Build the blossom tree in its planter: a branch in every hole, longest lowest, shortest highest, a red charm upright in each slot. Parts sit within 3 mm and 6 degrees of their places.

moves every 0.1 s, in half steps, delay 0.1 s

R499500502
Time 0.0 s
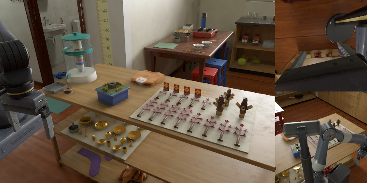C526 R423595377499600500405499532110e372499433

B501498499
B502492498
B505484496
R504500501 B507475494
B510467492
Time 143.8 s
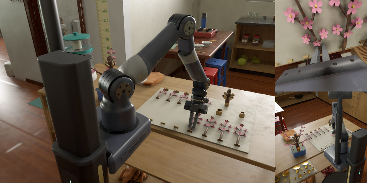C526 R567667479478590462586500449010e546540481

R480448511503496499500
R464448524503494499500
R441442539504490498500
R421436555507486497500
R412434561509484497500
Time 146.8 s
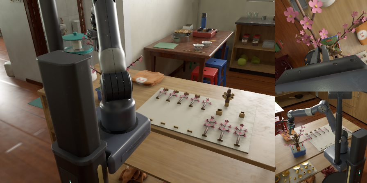C526 R437588572482597516567500574010e468507483

hold
hold
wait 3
R504500498
hold
R501498498
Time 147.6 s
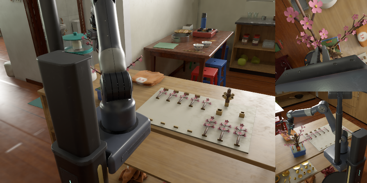C526 R437589573482597516566500575010e468508484

hold
R503500499
R509512508
R512526521
R517536531
R519542535
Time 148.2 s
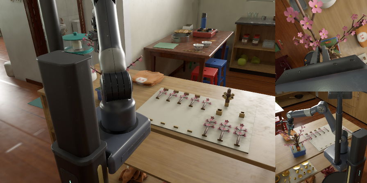C526 R438592575482597516566500575010e468509487

R519538532
R516532523
R513520506
R515514493
R514510487
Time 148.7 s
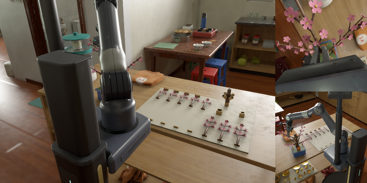C526 R443601582481597516566501575010e469515495

R512510486
R512512486
R512512489
R507506493
hold
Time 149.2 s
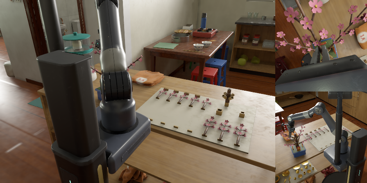C526 R446605580481597516566500575010e470514494

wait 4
R499496497
hold
hold
hold
R505502493
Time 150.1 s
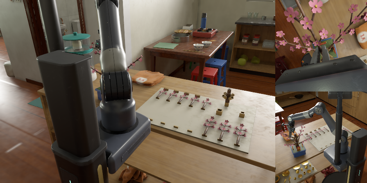C526 R446605579481597516566500575010e470513493

R507506493
R508508491
R507506493
hold
hold
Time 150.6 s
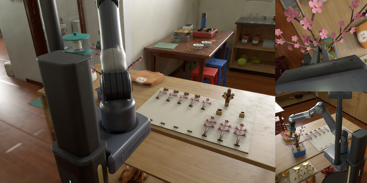C526 R447606578481597516566500575010e470513493

hold
R501498498
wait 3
R502498497500500500515
hold
R501498498
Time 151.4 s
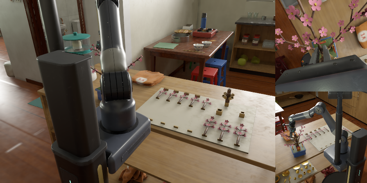C526 R447606578481597516566500575019e470513493

hold
hold
hold
R505480493
R511462488
R516450484500502500500
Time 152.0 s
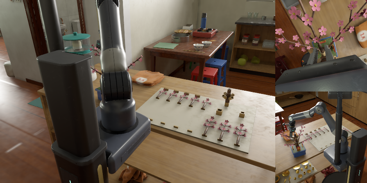C526 R448604578481597516566500575025e471512492

R524446480498502499500
R546442466498506496500
R569442450498510496500
R585448437495514497500
R595454429492516494500
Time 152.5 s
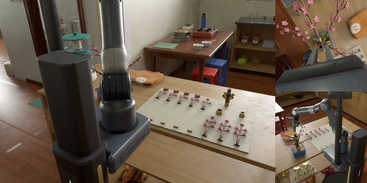C526 R460589569484598515571500571025e475505481

R601478424491522492500
R606506420490528490500
R606526420485532490500
R604538424484532489500
R600548426484532491500
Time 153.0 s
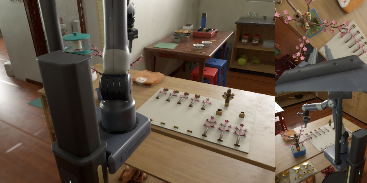C526 R488588548495600508586501551025e482499465

R600554426484534491500
R597558426483534493500
R593562428482534495500
R593566428482536495500
R593568428482536495500
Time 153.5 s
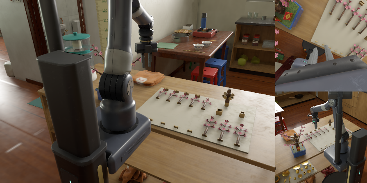C526 R514604528500600493598501521025e488499464

R591566429481534496500
R591566429482532497500
R592566427484532499500
R591564429484532499500
R591564429483530500500
